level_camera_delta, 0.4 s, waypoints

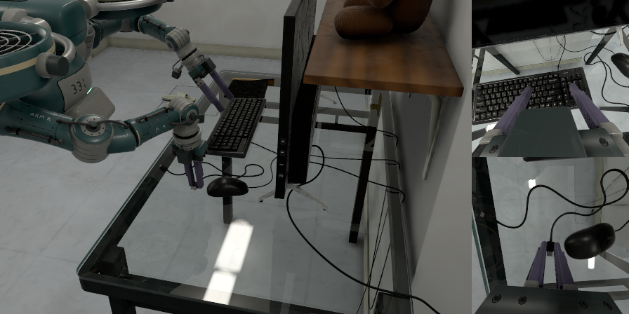R -110 696 976, 7 99 14, 93 -1 -38, 14. L -38 592 1253, 59 79 -18, -29 0 -96, 80. Camera 713, 0 53 85, 100 1 0

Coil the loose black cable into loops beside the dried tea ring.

R475485360486519511486 L500500500
